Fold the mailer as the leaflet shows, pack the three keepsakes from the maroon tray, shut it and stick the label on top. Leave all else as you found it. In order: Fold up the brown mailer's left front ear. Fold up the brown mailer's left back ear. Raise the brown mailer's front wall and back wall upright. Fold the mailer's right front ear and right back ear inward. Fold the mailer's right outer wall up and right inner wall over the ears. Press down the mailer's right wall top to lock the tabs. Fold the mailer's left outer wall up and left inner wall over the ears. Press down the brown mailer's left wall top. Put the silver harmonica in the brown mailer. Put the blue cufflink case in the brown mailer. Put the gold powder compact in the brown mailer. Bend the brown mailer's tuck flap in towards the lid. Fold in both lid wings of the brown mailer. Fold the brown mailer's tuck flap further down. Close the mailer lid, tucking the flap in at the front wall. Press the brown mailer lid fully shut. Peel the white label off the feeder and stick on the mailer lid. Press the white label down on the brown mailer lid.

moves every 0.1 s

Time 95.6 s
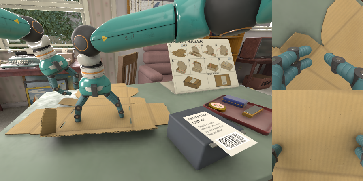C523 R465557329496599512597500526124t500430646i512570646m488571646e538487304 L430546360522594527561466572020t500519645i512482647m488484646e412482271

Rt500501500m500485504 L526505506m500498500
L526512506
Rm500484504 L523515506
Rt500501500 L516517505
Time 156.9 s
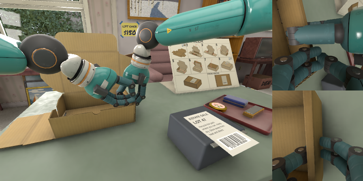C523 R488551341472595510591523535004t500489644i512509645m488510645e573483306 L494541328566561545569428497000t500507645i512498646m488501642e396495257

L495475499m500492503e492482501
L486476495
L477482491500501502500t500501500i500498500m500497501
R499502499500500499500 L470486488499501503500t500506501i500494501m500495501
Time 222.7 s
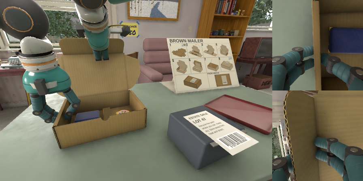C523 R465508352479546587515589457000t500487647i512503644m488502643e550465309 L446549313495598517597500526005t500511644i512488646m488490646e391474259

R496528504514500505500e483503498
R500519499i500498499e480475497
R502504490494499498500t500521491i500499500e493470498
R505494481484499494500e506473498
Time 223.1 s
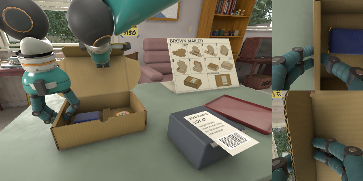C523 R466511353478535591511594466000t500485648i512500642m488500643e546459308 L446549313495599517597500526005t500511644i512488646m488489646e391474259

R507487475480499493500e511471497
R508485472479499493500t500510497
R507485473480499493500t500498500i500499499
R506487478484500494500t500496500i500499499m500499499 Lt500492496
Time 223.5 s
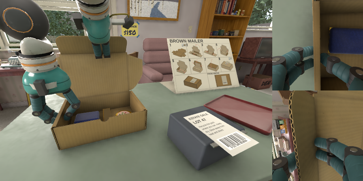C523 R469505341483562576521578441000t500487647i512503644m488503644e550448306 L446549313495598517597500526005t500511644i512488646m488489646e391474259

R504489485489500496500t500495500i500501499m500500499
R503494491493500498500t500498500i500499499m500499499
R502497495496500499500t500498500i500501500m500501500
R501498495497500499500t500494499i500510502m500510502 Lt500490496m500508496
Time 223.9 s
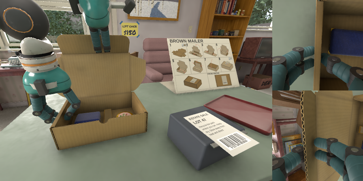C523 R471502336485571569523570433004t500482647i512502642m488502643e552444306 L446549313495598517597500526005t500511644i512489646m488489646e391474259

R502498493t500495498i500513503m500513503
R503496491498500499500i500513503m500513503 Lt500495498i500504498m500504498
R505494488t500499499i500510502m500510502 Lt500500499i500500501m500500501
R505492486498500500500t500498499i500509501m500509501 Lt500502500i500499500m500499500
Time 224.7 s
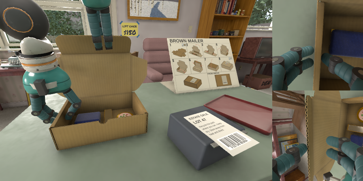C523 R475497326486575565525566429031t500474645i512522646m488522646e554439304 L446549313495598517597500526012t500515644i512486646m488486646e391474259

R522495503492495506500m500503500 L500489500500499498500t500506501i500494500
R535497511488492510500t500498500i500503500m500503500 L500483500501497496500t500507501i500493500m500493500
R544497515484490512500t500499500 L499479500501494494500t500505501
R548498518482489514500t500498500i500503500m500503500e579511476 L494478500500491492500t500504500i500496500m500496500
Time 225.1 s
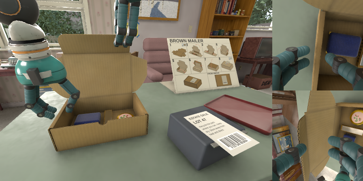C523 R488495329470582549525556421036t500473645i512525647m488525647e580442301 L446542313500598518595494530027t500522645i512479646m488479646e388471256

R549502522480490516500t500499500i500502500m500502500 L489477499500486488500t500503500
R547507527479493516500t500498500i500503500m500502500 L485479497499481484500t500503500i500497500m500497500
R542514531479497516500i500502500 L480482496498477481500
R533521534480501515500t500498500i500502500m500502500 L476484496497474479500t500503500i500498500m500498500e474495467
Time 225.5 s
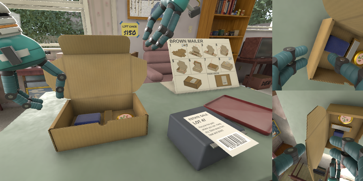C523 R508498340446582519522535409040t500471645i512528647m488528647e604450291 L440533312518597519579474555033t500526645i512475646m488475646e378469246

R523529535480505512500m500502500 L473485495496472477500
R512534532481507509500i500501500 L473486496496470477500t500502500i500498500m500498500
R503533529484508507500 L474486498496469477500
R496532523487508504500 L478489501494470478500t500502500i500497500m500497500
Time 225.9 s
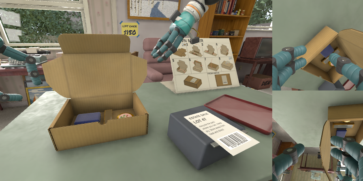C523 R514509353435576503511513402043t500470645i512529647m488529647e600462296 L430526311538589526541459581037t500528645i512474646m488474646e368467230

R491529518490507502500 L480492507492470479500m500498500
R491520512494505501500 L484494513490470481500t500502500i500498500m500498500
R496510505497503500500 L487496519487469482500
L491498522486471483500i500499500m500499500
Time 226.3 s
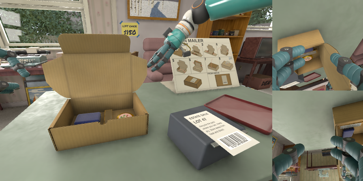C523 R511519360433574499502500400043t500470645i512529647m488529647e593468300 L422522316550579536480470593042t500530645i512471646m488471646e367468225

L493500523486474484500
L495500521488477487500
L495500518490480489500e505499510
L497500512493486492500
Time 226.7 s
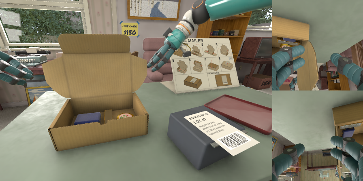C523 R511520360433574499502500400043t500470645i512529647m488529647e593468300 L419522326553575540444496583043t500530645i512471646m488471646e369470230

hold
hold
R499500500 L499500500
hold
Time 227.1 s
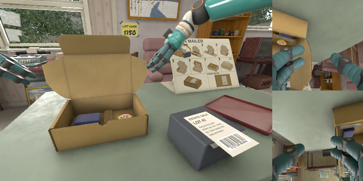C523 R511520360433574499502500400043t500470645i512529647m488529647e593468300 L419522327554574540440500580043t500530645i512471646m488471646e369470231

L500500500
R501500496500501500500m500499500 L504500501500502500500t500498500i500501500m500502500
R504500489500503500500 L509500504500505500500t500494499i500505499m500505499
R504500483500505500500t500501500i500498500m500499500 L513500506500506500500t500499500i500501500m500501500
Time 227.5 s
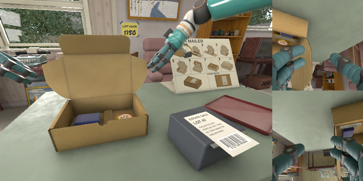C523 R511520358433574500500500400042t500470645i512529647m488529647e596467298 L420522328555574538443500582039t500528645i512472646m488472646e370471233

R500499481500506500500t500507499i500494499m500495499 L517500507500505500500t500494499i500506499m500505499
R493499483500505500500t500511497i500491498m500492498 L519500506500504500500t500501501i500500501m500500501
R484500488t500501500i500499500m500499500 L520500505t500495500i500503500m500504500
R480501492t500504500i500496500m500496500 L518500504t500501501i500499501m500499501
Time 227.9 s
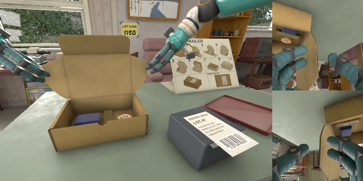C523 R508520351433574505493500400029t500477644i512523646m488523645e600464296 L428522330557574535447500585034t500525645i512475646m488475646e373472238

R480500494500500500500t500497502i500502501m500502501e490495506 L516500504i500501500m500500501
R486499497t500502501i500496501m500497501 L511500502t500496500i500504500m500505500
Rt500503501m500496501 L505500501t500495500i500505500
R499500499t500504500i500495500 Lt500495500i500505500m500506499
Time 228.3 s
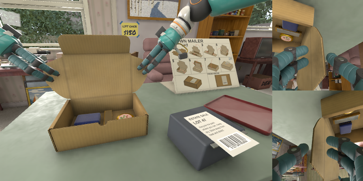C523 R502520349433574505493500400027t500477645i512521647m488522647e597463298 L433522331557574535447500585027t500522645i512478646m488478647e375472240

R500500500t500505500i500494500m500495500 Lt500495500i500505500m500505500
Rt500505500i500494500m500494500 Lt500495500i500505500m500505500
Rt500505500i500495500m500494500 L500500500t500495500i500505500m500505500
Rt500505500i500494500m500494500 Lt500495500i500505500m500505500
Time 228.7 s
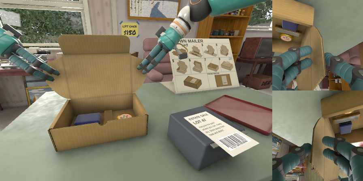C523 R502520349433574505493500400015t500483645i512515647m488516647e597463298 L433522331557574535447500585015t500516645i512483646m488484647e375472240

Rt500505500i500494500m500494500 Lt500495500i500505500m500505500
Rt500505500i500494500m500494500 Lt500495500i500505500m500505500
Rt500505500i500494500m500494500 Lt500495500i500505500m500505500
Rt500502500i500494500m500494500 Lt500495500i500505500m500505500
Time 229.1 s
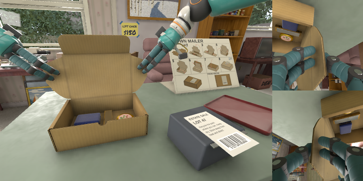C523 R502520349433574505493500400003t500489646i512508647m488510647e597463298 L433522331557574535447500585004t500510646i512489647m488489647e375472241

Rt500503498i500497498m500496498 Lt500501500i500505500m500500499
Rt500509495i500495496m500492495 Lt500501500i500505500m500500499
Rt500516492i500492495m500489494 Lt500495498i500502499m500505498
R500500500i500491496m500488494 Lt500488495i500505497m500510497
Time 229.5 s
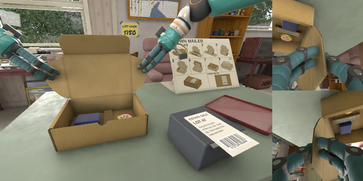C523 R502520349433574505493500400000t500490645i512505645m488508646e597463298 L433522331557574535447500585002t500511646i512493647m488490646e375472240

Lt500483492i500509495m500513495
Lt500483492i500510495m500513495
Li500510495
R500500499500503500500 L500500498500497500500
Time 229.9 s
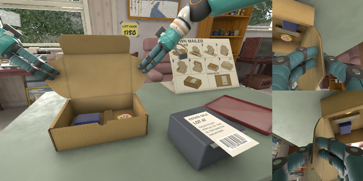C523 R502520349433574505493500400000t500491645i512505645m488508646e597463298 L433522331557574535447500585000t500508645i512493646m488491646e375472241

R500500496500508500500 L502500496500492501500t500485492m500513494
R501500492500513499500 L503500493500487501500
R501500490500517499500 L504500491500483500500
R499500490501518500500 L505500491500482500500
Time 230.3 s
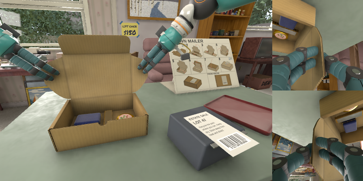C523 R503520347436575517475500403000t500490645i512504645m488508646e600458295 L434522329549575545433500574000t500508645i512494646m488491646e372468236

R498500490500518500500e500476496 L506500491500482500500
R498500489499518500500i500493497m500487494e498483498 L507500492500482499500
R496500488500518500500e500498499 L509500492500482499500e499501499
R494500488500519500500e499507502 L512500492500481500500e501507503
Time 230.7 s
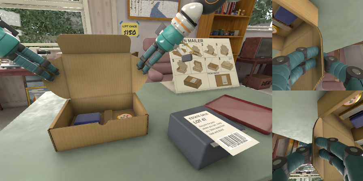C523 R502519342442575533450501413000t500490645i512504645m488508646e600451294 L437522325536574557416500554000t500508645i512494645m488491646e371464234

R491500489500519500500 L515500494500482500500e505508509
R487500488500517501500 L518500495500483499500
R484500489500514501500 L520500497500486499500
R483501490500511501500t500514493i500491496m500492496 L520500498500490499500i500512495m500509496
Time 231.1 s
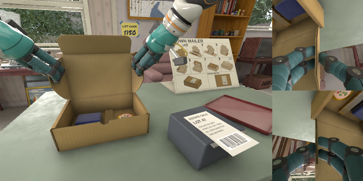C523 R498520337452574547430500429000t500490644i512507646m488504645e597455297 L443522323520574564405500531000t500508645i512492646m488494645e373468239

R483500492500507500500i500488494m500494497 L519500500500494500500
R484501493500503500500m500496498 L518500501500497500500t500486493m500507497
R489501495500499500500t500507498i500492497m500499500 L512500501500501500500t500493497i500507497m500503499
R496500498500495500500t500501500i500498499m500501500 L504500500500505500500t500499500i500502499m500498501
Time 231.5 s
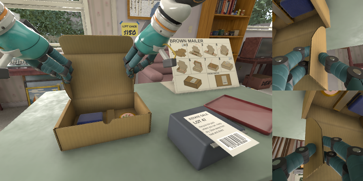C523 R494520335456574551425500434001t500489645i512512648m488502644e592457300 L448522322516574565403500524000t500509645i512488648m488497645e376470243

R502500500500492500500t500499500i500499499m500503501 L498501500500507500500t500500499i500501499m500496501
R506501502500491500500t500501499i500497498m500501500 L494501500499508500500t500498499i500503498m500498500e493492491
R508501504499490499500i500498499m500502500 L491501499499510500500t500499499i500502498m500498500
R510501505499489499500t500502499 L490500499499512500500i500501499
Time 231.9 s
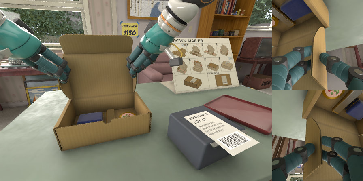C523 R496520335450574545434500425004t500487645i512512648m488504645e596455297 L445522322524574563407500535003t500511645i512488647m488494645e373467239

R511500504500488500500t500492500i500509499m500512501e511490491 L489500499499513500500t500508499i500491499m500489500
R511500503500486500500i500507498m500510501 L488500498500513500500t500509500i500492500m500491501
R512499501499484500500t500489500i500508499m500512501 L488499495500515500500t500510500i500492500m500490501
R513500498499483500500t500489500i500506500m500510501 L490500492499517500500t500507500i500494500m500491501
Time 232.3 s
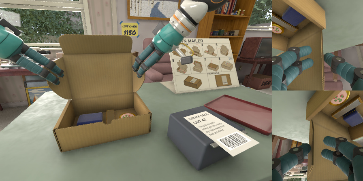C523 R501520336442575533451500413021t500479645i512519646m488515645e601451293 L441522320536575556416500554020t500520645i512481647m488485646e370464233

R512499497500481500500t500495500m500508501 L490499492500519500500
R512500496500480500500t500499500e512509493 L490500491500520500500t500502500m500495500
R513500495500480500500t500503500e512515494 L491500490500520500500
R513500493500479500500 L492500489500521500500
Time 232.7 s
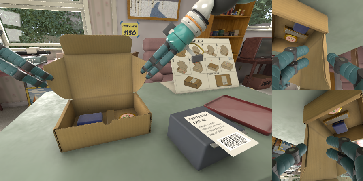C523 R506519334435574515477500403031t500474645i512522647m488522646e606454290 L437521316551574543435500576030t500524645i512477647m488478646e368463228

R512500492500479500500 L493500488500521500500
R508499494500486501500 L496499491500514500500
R502500497500494501500
L500500499500501500500
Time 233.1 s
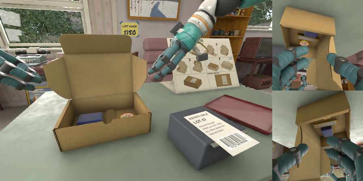C523 R510519332433574501498500400030t500476645i512523647m488522646e608457289 L435521312558574532451500587030t500524645i512477647m488477646e367466227

L500500500
R500500501500500499500t500499500i500502500m500502500 L500500501500501500500t500502500i500498500m500498500
R500500508503492499500 L498500507502509502500
R499500516506482498500t500498500i500502500m500503500 L495500515505519505500t500502500i500497500m500498500
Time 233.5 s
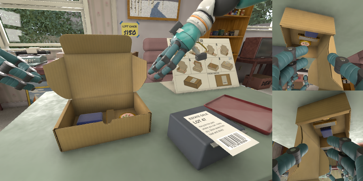C523 R510519332433575501500501400031t500475645i512523647m488523646e607458290 L435521313559574531454499589032t500525645i512476647m488476646e368467229

R498500524509473497500 L492500523507528508500
R497499529511467497500t500497500i500502500m500502500 L490498527509534510500t500503500i500497500m500497500
R497499531512464497500i500502500 L491498528510536510500
R496499531512463497500t500497500i500503500m500503500 L494498528510537510500t500503500i500498500m500497500
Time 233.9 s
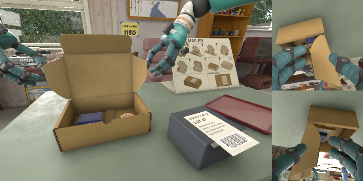C523 R509518344441579482548516414037t500472645i512526647m488526646e593464300 L431520324559580511505483598038t500528645i512473647m488473647e377471245

R493499526511466497500t500497500i500504500m500503500 L502499524508533510500t500504500i500496500m500496500
R489499519510470496500m500503500 L512500519506528509500t500503500i500497500m500497500
R484500509508476496500t500497500i500504500m500504500 L520500513502520506500t500503500i500496500m500496500
R479500500505482496500 L526501507499511502500t500501500i500499500m500499500
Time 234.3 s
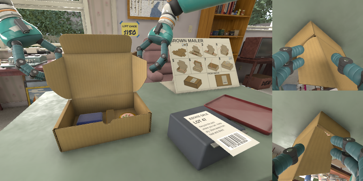C523 R504518352457585470582523448043t500469645i512530647m488530647e571466307 L435520332551586494547478585045t500532645i512469647m488470647e394471262

R479501495499492497500 L524503501493498495500
R480502491493501500500t500501500i500499500m500499500 L521504497488487487500t500498500i500503500m500503500
R484504489485510505500t500503500i500497500m500497500 L518505496485480481500i500502500m500502500
R487505487478519508500t500506499i500494499m500494499 L516505497485478479500t500495499i500504499m500505499
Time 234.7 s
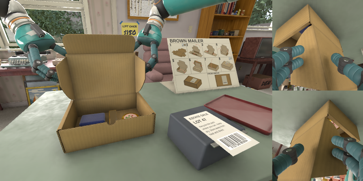C523 R495519348457581460583518446045t500469645i512530647m488532647e561469309 L445522332566574489531486594044t500531645i512471647m488468647e397476264

R489505489477521509500t500506499 L513504499489480481500t500492499i500506499m500508499
R490504491480520510500t500503499i500497499m500495499 L511503500492483485500t500496499i500503499m500506499
R490503494485518508500t500503500i500497500m500494500 L508503501494486489500
R492503497489515506500m500495500 L506504502495487491500e490509489
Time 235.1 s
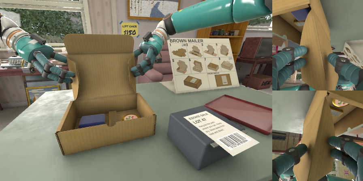C523 R490520344434560455561507421035t500474644i512525646m488528646e568478307 L450523332583556500503496600035t500525644i512475646m488473646e392485258

R493504499491512506500t500503500i500497500m500495500 L504503503496488493500t500498500i500503500m500504500
R495504499493511505500t500503500i500497500m500496500 L503503503497490494500
R496503499494510503500t500503500i500497500m500496500 L503503503497491495500
R496502500495509502500t500504499i500497499m500496499 L503502502497492496500t500498500i500502500m500504500
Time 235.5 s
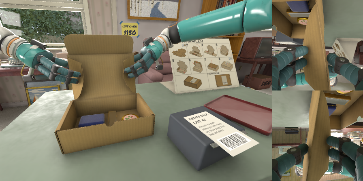C523 R488521344423550460546500411029t500477645i512522646m488524646e574482305 L452524333587548510487502599031t500524644i512477646m488475646e388488254

R496502501496508502500t500506499i500496499m500495499e510501498 L502501502498492497500t500498500i500502500
R497502501496508502500i500496499m500495499 L501501503498493498500t500497500i500502500m500503500
R498501502496507501500t500503500i500498500 L500501503498495498500t500499500
R498501502497506501500t500502500i500498500 L500501503499496499500
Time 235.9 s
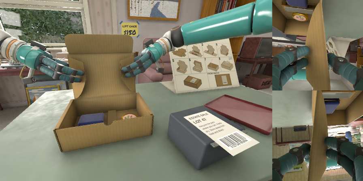C523 R486522345418546467535495407022t500481644i512519645m488521645e578483304 L452524334588545518477506597027t500522644i512479645m488477646e386489251

R498501502498505500500t500502499i500498500m500497500 L501501503499497499500t500499500
R498501502499503500500t500503499i500497500m500497500 L500501503499498500500i500501500m500502500
R498501502499502500500 L500501503499498500500
R498501502499503500500 Lt500499500m500503500
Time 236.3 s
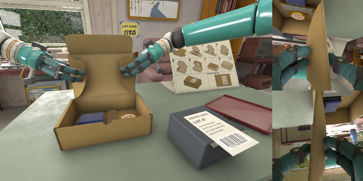C523 R486522346416545470530493405019t500482644i512517645m488519646e579483304 L452524336587545520474508596025t500521644i512480645m488478646e386489251

R499501502499502500500t500502500i500498500m500498500 Lt500498500i500501500
R500500502499501500500t500502500m500498500 L500500501500499500500
Rt500502500i500498500m500497500 L500500500500500500500t500497499i500502500m500503499
R499500501500501500500t500502500i500497500 L500500499500501500500
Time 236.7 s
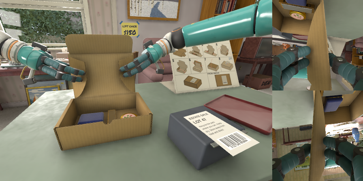C523 R485522346415544471528492404017t500483644i512517646m488518646e579484304 L452524336587544521473508596024t500521644i512481645m488479646e386489251

R500500500500500500500t500503500 L501500499500502500500
R501500499500499500500m500497499 L501500498501502500500t500497500i500501500
R501500499501498500500t500503499i500497499m500496499 L500500498501502500500i500501500m500503500
R501500498501498500500t500503499 L500500498501502501500m500504500
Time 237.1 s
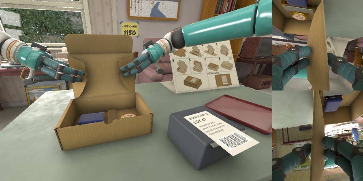C523 R486522346415544471529492405015t500485644i512516646m488517646e579484304 L452524335588544519476507597022t500520645i512482645m488479646e386490251

R501500498501498500500 L500499498501503501500t500496499i500502500m500505499
R501500499501498500500t500502500i500498500m500498500 L500499498m500504499
R501500499501497500500t500501500i500499500m500499500 L500500498500503500500t500499500i500501500m500501500
R501500498t500499500i500501500m500501500 L498500498500504501500t500501500i500499500m500499500
